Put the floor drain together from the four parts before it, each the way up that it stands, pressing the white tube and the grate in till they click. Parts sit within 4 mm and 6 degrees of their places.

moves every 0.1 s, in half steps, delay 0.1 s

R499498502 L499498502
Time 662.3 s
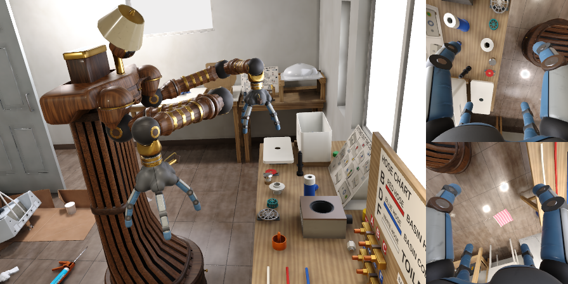C522 R445650474502600499524498403195t500390679i609500679m500609679r391500679e495587565 L543645648502600498428500430195t500610679i610500679m500390679r390500679e502591746

R499496502 L499496502
R499492502e501498504 L497492503e501496498
R497484503e501490504 L497486503e501490498
R497476503e503482503 L497478503e503484497
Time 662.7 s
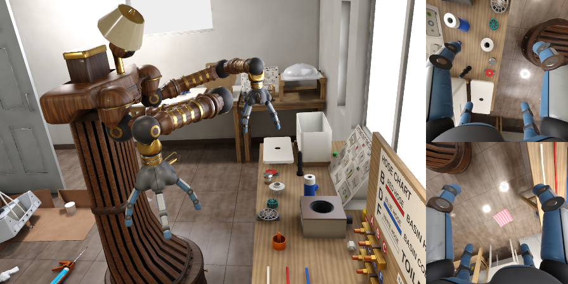C522 R445649474502600499524498403195t500390679i609500679m500609679r391500679e495587565 L543644648502600498428500430195t500610679i610500679m500390679r390500679e502590746

R497472503e503476503 L496472501e503478495
R499466502e501470504 L498466500e503470495
R499460502e501466504 L499460502e501464496
R498452500e501462504 L499452502e501460496
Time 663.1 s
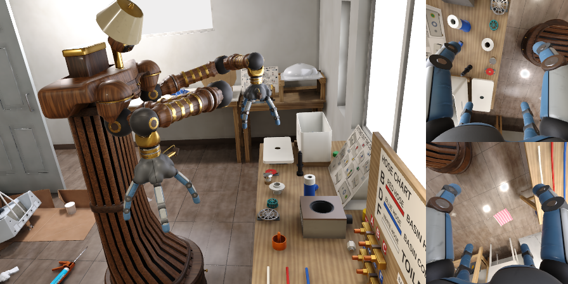C522 R445642475502600499524498403195t500390679i609500679m500609679r391500679e495581565 L543637648502600498428500430195t500610679i610500679m500390679r390500679e502585745

R496448501e501460504 L497448503e501460496
R497452503e501462504 L497452503e501462496
R499460502e503468505 L497462503e503466497
R499460502e503466503 L499464502e503466497
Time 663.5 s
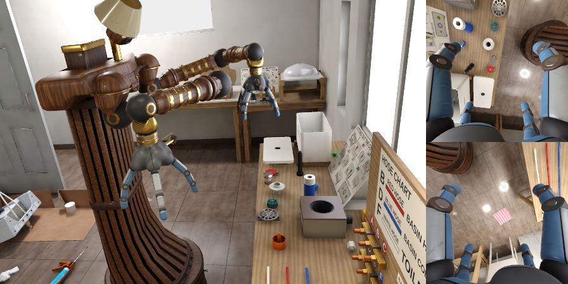C522 R445632474502600499524498403195t500390679i609500679m500609679r391500679e495571565 L542627648502600498428500430195t500610679i610500679m500390679r390500679e502575745

R499456502e501460504 L499458502e503460495
R497456503e501462504 L497456503e501462496
R497460503e501466504 L497458503e501466496
R497462503e503468503 L499462502e503468495
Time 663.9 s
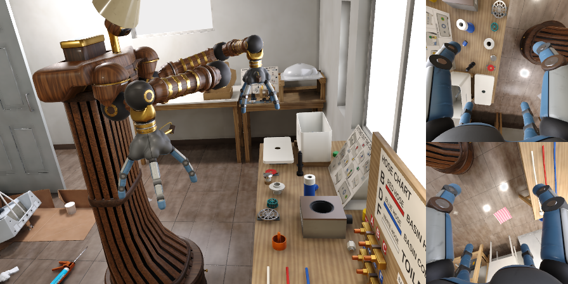C522 R445623474502600499524498403195t500390679i609500679m500609679r391500679e495562565 L542618648502600498428500430195t500610679i610500679m500390679r390500679e502566745

R499458502e503466503 L499460502e503464495
R499458502e503464503 L497460503e503464497
R498458500e501462504 L497458503e503462497
R497454503e501460504 L497456503e501460496
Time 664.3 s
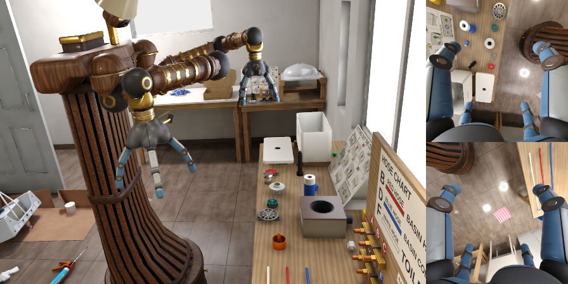C522 R445614474502600499524498403195t500390679i609500679m500609679r391500679e495554565 L543609648502600498428500430195t500610679i610500679m500390679r390500679e502557745

R497456503e501464506 L497456503e503462495
R497460503e503466505 L499458502e503466495
R499456502e501462504 L499456502e503462495
R499456502e501462504 L497458503e503462495
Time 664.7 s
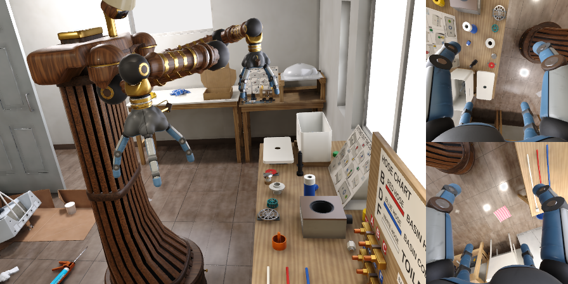C522 R445605474502600499524498403195t500390679i609500679m500609679r391500679e495544565 L543600648502600498428500430195t500610679i610500679m500390679r390500679e502548745

R497458503e503464503 L497460503e503464495
R497456503e503462503 L497458503e503462495
R499454502e501460506 L497454503e503458495
R499456502e501462506 L497456503e503460495
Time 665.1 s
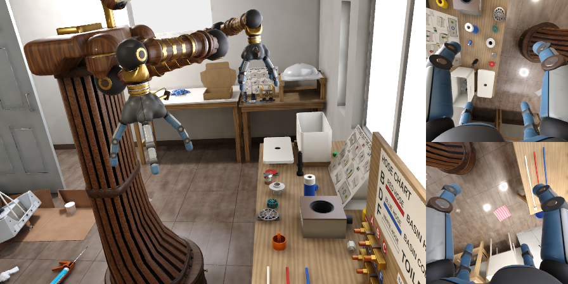C522 R445596474502600499524498403195t500390679i609500679m500609679r391500679e495535565 L543591648502600498428500430195t500610679i610500679m500390679r390500679e502539745

R497460503e503464503 L499460502e503464495
R497454503e501462504 L499456502e503462495
R497454503e501462504 L497456503e503462495
R497456503e501464506 L497456503e503462495
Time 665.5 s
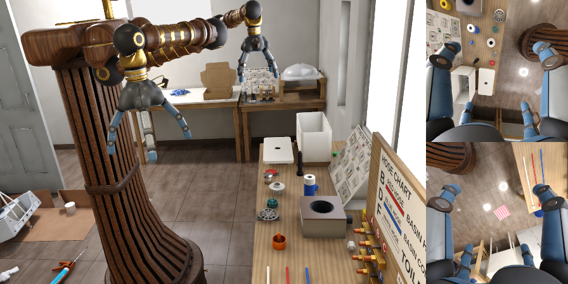C522 R445586474502600499524498403195t500390679i609500679m500609679r391500679e495526565 L543581648502600498428500430195t500610679i610500679m500390679r390500679e502529745

R497460503e503466503 L497460503e503464495
R499456502e503464503 L497458503e503462495
R499456502e501462506 L499458502e503462495
R497460503e501464506 L499458502e503464495
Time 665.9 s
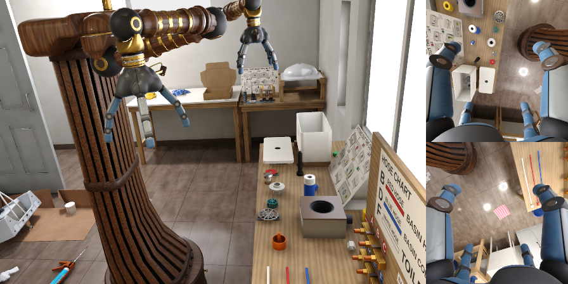C522 R445577474502600499524498403195t500390679i609500679m500609679r391500679e495517565 L543572648502600498428500430195t500610679i610500679m500390679r390500679e502520746

R497460503e501464504 L497458503e503464495
R497456503e501464504 L497458503e503464495
R497458503e501466504 L497460503e503466495
R497462503e503468505 L497462503e503468495
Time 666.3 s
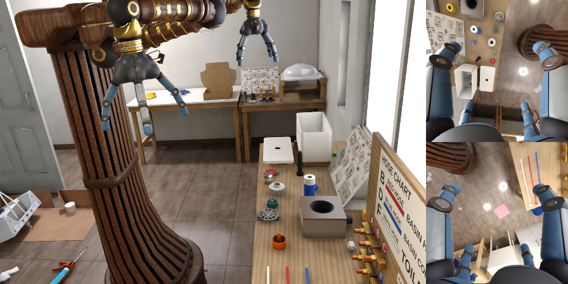C522 R445568474502600499524498403195t500390679i609500679m500609679r391500679e495507565 L543563648502600498428500430195t500610679i610500679m500390679r390500679e502511745

R499460502e503466505 L497460503e503464495
R499458502e503464505 L497460503e503462495
R497460503e503464505 L497462503e503464495
R497466503e503468505 L497466503e503468497
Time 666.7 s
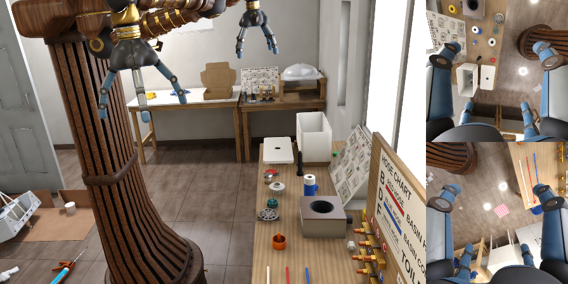C522 R445560474502600499524498403195t500390679i609500679m500609679r391500679e495499565 L543555648502600498428500430195t500610679i610500679m500390679r390500679e502502746

R497474503e503476505 L497472503e503476495
R497480503e501486506 L499480502e503484495
R499486502e501494506 L499488502e503492495
R499492502
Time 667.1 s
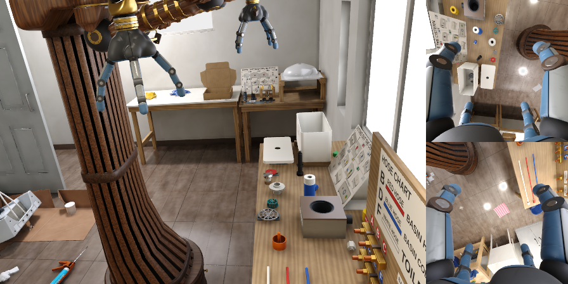C522 R445555474502600499524498403195t500390679i609500679m500609679r391500679e495493565 L543550648502600498428500430195t500610679i610500679m500390679r390500679e502496746

L497496503
hold
hold
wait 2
B503500501
